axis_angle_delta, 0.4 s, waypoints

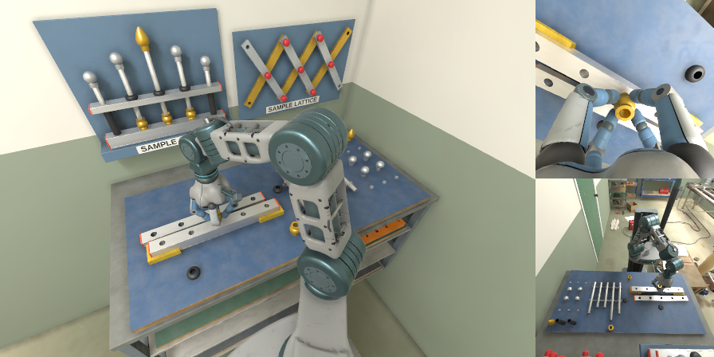R 501 76 101, 0 0 -100, 22 98 0, 28, tips 0 -23 157, 23 0 157, 0 24 157, -24 0 157. Base. Head -25 43. Camera 15 128 683, 66 -31 -68, -42 -91 0

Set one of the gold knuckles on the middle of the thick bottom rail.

position: 0.0 0.0 -1.4; rotation: 0.39 -0.74 -0.54 0.1; gripper: 1.4; thumb: 0.0 1.1 -0.5; index: -1.8 0.0 -0.9; middle: 0.0 -1.7 -0.8; ring: 1.8 0.0 -0.9
base: 0.0 0.0 0.0
